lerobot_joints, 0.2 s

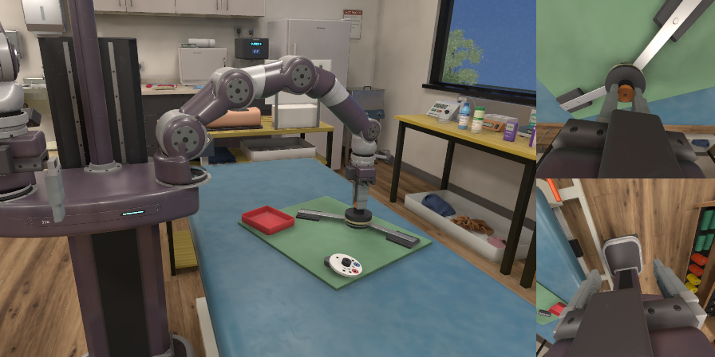R joints -22 -5 21 109 0 55 22, 341 -75 277, 0 0 -100, 0 -100 0, 94. L joints 94 51 17 63 0 48 165, 24 701 79, 0 1 -100, -98 18 0, 27. Torso joints 601. Base. Camera 943 119 518, -90 29 -33, 30 95 1
{"right_j1.pos": -21.9, "right_j2.pos": -5.3, "right_j3.pos": 20.8, "right_j4.pos": 109.4, "right_j5.pos": 0.0, "right_j6.pos": 55.2, "right_j7.pos": 21.8, "right_grip.pos": 100, "left_j1.pos": 94.1, "left_j2.pos": 50.6, "left_j3.pos": 16.8, "left_j4.pos": 63.4, "left_j5.pos": 0.1, "left_j6.pos": 48.5, "left_j7.pos": 165.2, "left_grip.pos": 29, "t1.pos": 601.5, "forward.pos": 0.0, "left.pos": 0.0, "turn_left.pos": 0.0}

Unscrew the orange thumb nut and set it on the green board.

{"right_j1.pos": -21.9, "right_j2.pos": -5.3, "right_j3.pos": 20.8, "right_j4.pos": 109.4, "right_j5.pos": 0.0, "right_j6.pos": 55.1, "right_j7.pos": 21.9, "right_grip.pos": 100, "left_j1.pos": 94.1, "left_j2.pos": 50.6, "left_j3.pos": 16.8, "left_j4.pos": 63.5, "left_j5.pos": 0.3, "left_j6.pos": 48.5, "left_j7.pos": 165.0, "left_grip.pos": 25, "t1.pos": 601.5, "forward.pos": 0.1, "left.pos": 0.0, "turn_left.pos": 0.0}
